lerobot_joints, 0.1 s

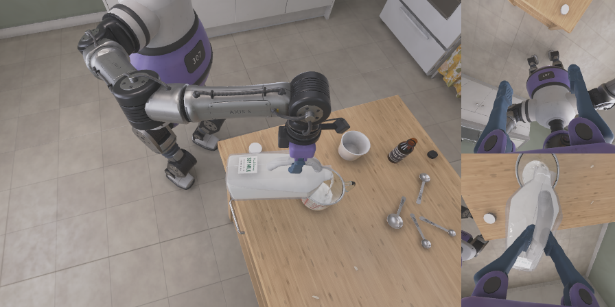R joints 110 27 -100 50 98 -96 -4, 658 -299 240, 12 -6 -99, 43 -90 11, 8. L joints 158 -2 -121 58 -19 108 -129, 379 3 484, 0 0 -100, 0 -100 0, 100. Torso joints 240. Camera 666 -609 814, -24 40 -88, 87 50 -1
{"right_j1.pos": 110.5, "right_j2.pos": 26.7, "right_j3.pos": -99.7, "right_j4.pos": 50.2, "right_j5.pos": 98.1, "right_j6.pos": -96.3, "right_j7.pos": -3.6, "right_grip.pos": 8, "left_j1.pos": 157.6, "left_j2.pos": -1.5, "left_j3.pos": -120.8, "left_j4.pos": 58.2, "left_j5.pos": -19.2, "left_j6.pos": 107.7, "left_j7.pos": -128.6, "left_grip.pos": 100, "t1.pos": 240.2}

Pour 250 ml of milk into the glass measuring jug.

{"right_j1.pos": 110.9, "right_j2.pos": 25.4, "right_j3.pos": -99.9, "right_j4.pos": 48.2, "right_j5.pos": 98.3, "right_j6.pos": -98.4, "right_j7.pos": -4.5, "right_grip.pos": 0, "left_j1.pos": 158.0, "left_j2.pos": -1.2, "left_j3.pos": -120.7, "left_j4.pos": 58.8, "left_j5.pos": -19.2, "left_j6.pos": 107.4, "left_j7.pos": -128.4, "left_grip.pos": 100, "t1.pos": 240.8}
